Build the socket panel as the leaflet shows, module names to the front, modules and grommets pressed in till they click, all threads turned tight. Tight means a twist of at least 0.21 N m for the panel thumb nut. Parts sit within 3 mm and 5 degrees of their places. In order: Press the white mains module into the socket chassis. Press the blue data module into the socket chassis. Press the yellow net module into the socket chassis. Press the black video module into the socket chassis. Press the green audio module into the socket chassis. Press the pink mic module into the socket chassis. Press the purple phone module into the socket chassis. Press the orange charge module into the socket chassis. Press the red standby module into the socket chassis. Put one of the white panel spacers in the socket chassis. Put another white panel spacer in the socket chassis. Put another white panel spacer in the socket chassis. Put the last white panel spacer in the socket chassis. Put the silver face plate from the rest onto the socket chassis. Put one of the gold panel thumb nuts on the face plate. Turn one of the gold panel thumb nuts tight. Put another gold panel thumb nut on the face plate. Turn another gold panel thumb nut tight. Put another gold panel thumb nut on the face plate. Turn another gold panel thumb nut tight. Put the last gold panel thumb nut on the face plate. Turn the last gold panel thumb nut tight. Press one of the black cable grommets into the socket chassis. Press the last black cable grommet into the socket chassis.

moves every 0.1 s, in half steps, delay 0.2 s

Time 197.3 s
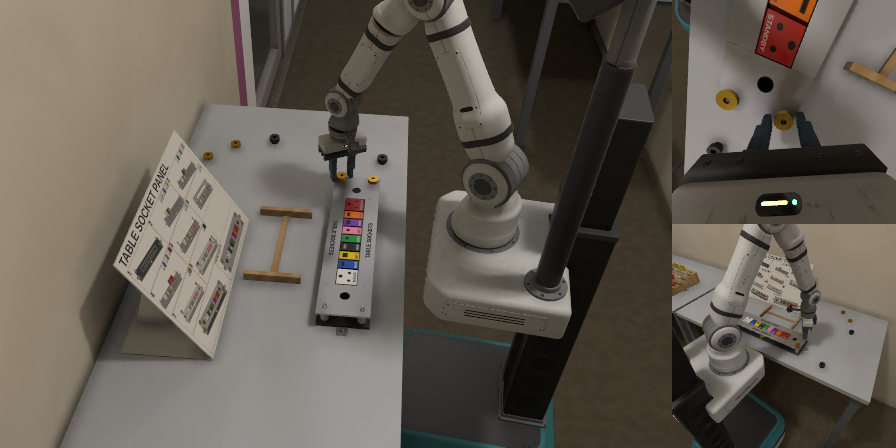C543 R508774586499600500416500445035e549637557

hold
hold
R500502500500550500487
R500502500500600500500
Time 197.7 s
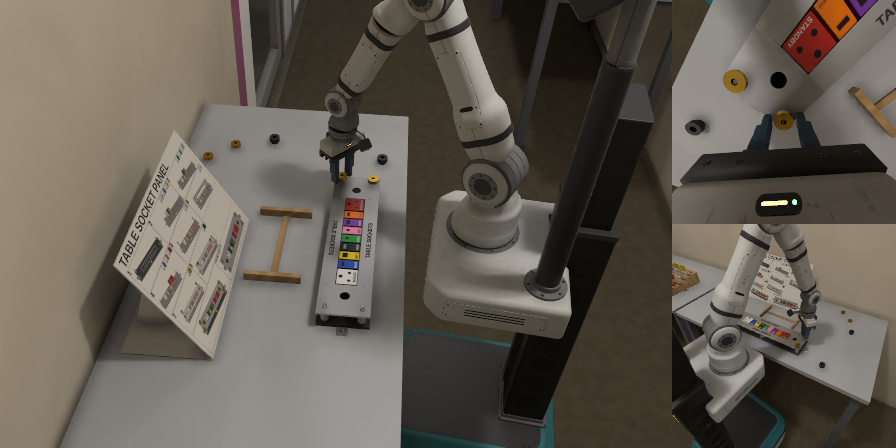C543 R508774586499600500425500434035e549637557

R500502500500624500500
R500502500500626500500
R498502500500626500500
R498502500500626500500
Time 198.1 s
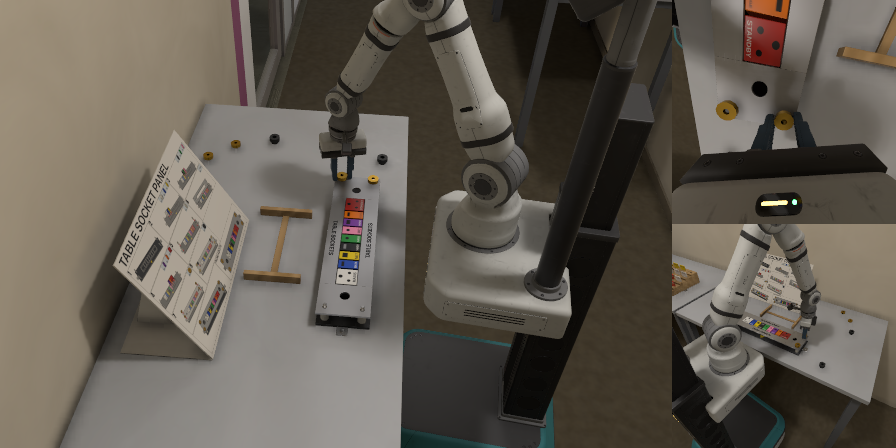C543 R509774586499600500400499505027e549637557

R498502500500626500500
R500502500500628500500
R500502500500626500500
R500502500500626500500
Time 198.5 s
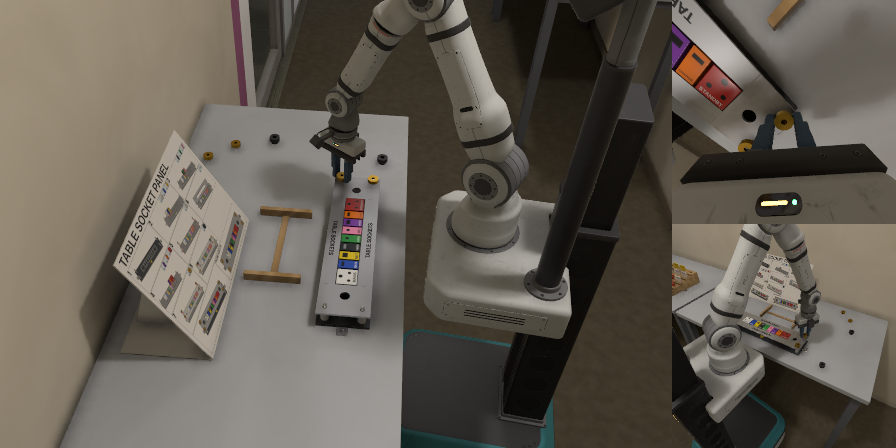C543 R509774586499600500441499581027e549637558

R500502500500626500500
R500502500500626500500
R500502500500626500500
R500502500500626500500
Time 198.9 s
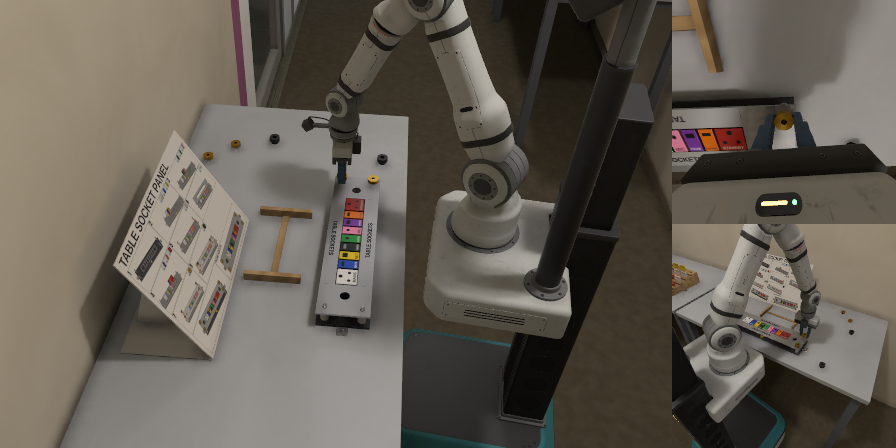C543 R509774586499600500526500597027e549637558

R500502500500626500500
R500502500500626500500
R500502500500626500500
R500502500500626500500
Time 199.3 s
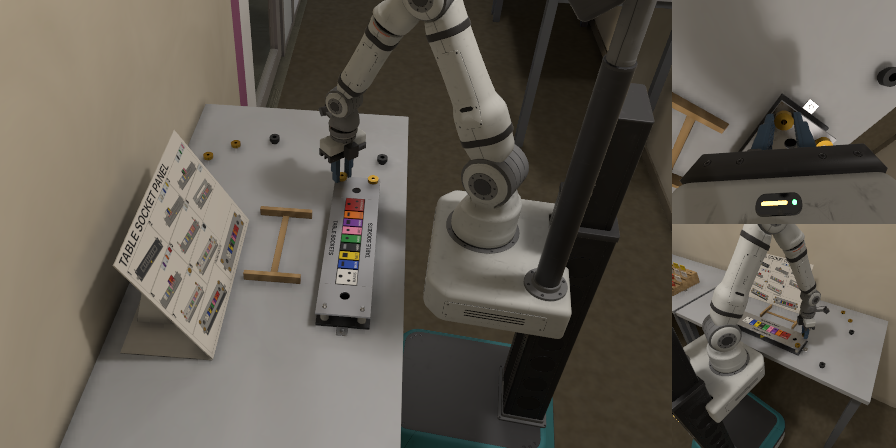C543 R509774586499600501592501540027e549637557

R500502500500626500500
R500502500500626500500
R500502500500626500500
R500502500500628500500
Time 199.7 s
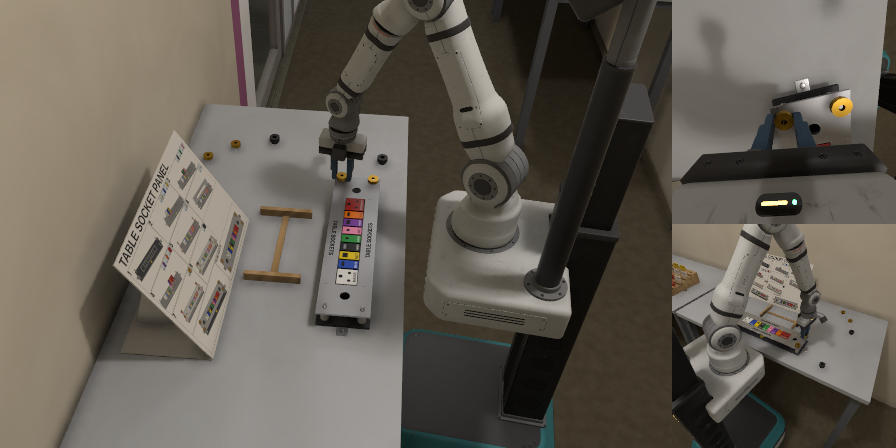C543 R509774586499600501589501454027e549637557

R498502500500628500500
R498502500500626500500
R498502500500626500500
R498502500500610500510
